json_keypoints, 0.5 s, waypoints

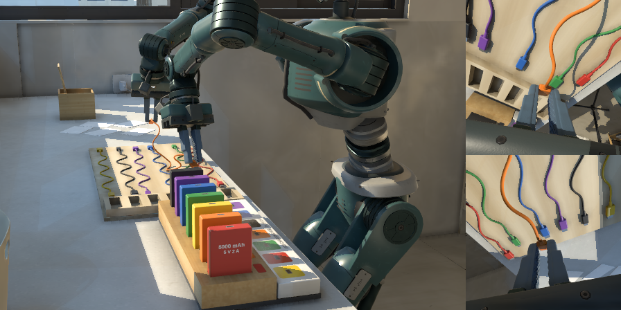R 488 -201 112, 6 -35 -93, 100 0 6, 12. L 396 132 80, -11 36 -93, -90 -43 -7, 15. Base. Camera 482 1477 431, -13 -96 -25, -99 13 1
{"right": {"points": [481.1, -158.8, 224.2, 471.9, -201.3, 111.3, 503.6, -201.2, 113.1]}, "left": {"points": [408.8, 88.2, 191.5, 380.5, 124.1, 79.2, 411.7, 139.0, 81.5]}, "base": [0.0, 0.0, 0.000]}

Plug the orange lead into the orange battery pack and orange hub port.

{"right": {"points": [509.4, -143.3, 305.8, 507.5, -120.0, 187.7, 527.3, -124.1, 188.3]}, "left": {"points": [380.2, 143.0, 226.8, 377.1, 132.9, 106.9, 391.8, 146.8, 107.0]}}
